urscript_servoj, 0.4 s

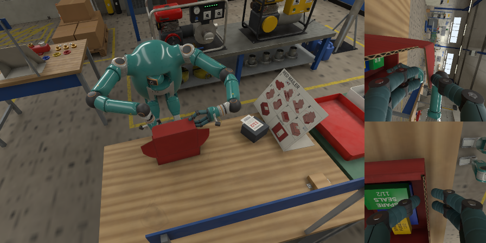R joints 101 56 -72 97 95 -75 -116, 525 -83 869, 1 24 -97, -100 3 -1, 18, tips 0 -17 145, 12 18 146, -12 18 146. L joints 88 55 -49 61 -26 70 -78, 632 92 1043, -1 -99 -16, 5 -16 99, 18, tips 0 18 145, 12 -19 147, -12 -16 146. Torso joints 410. Base. Camera 1319 -78 1812, -67 12 -73, 25 96 -8
servoj([1.7600, 0.9768, -1.2576, 1.6942, 1.6592, -1.3086, -2.0214]) # right
rq_move(219) # right
set_thumb([0.000, -0.017, 0.145]) # right
set_index([0.012, 0.018, 0.146]) # right
set_middle([-0.012, 0.018, 0.146]) # right
servoj([1.5312, 0.9627, -0.8564, 1.0624, -0.4550, 1.2181, -1.3539]) # left
rq_move(219) # left
set_thumb([0.000, 0.018, 0.145]) # left
set_index([0.012, -0.019, 0.147]) # left
set_middle([-0.012, -0.016, 0.146]) # left
set_torso([0.410])
set_base([0.000, 0.000, 0.0000])

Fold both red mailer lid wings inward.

servoj([1.8040, 1.0394, -1.1844, 1.6881, 1.7362, -1.3698, -2.0495]) # right
rq_move(191) # right
set_thumb([0.000, -0.025, 0.145]) # right
set_index([0.012, 0.024, 0.146]) # right
set_middle([-0.012, 0.024, 0.146]) # right
servoj([1.5199, 0.9453, -0.8413, 0.9416, -0.3044, 1.2995, -1.0695]) # left
rq_move(190) # left
set_thumb([0.000, 0.025, 0.146]) # left
set_index([0.012, -0.024, 0.147]) # left
set_middle([-0.012, -0.024, 0.146]) # left
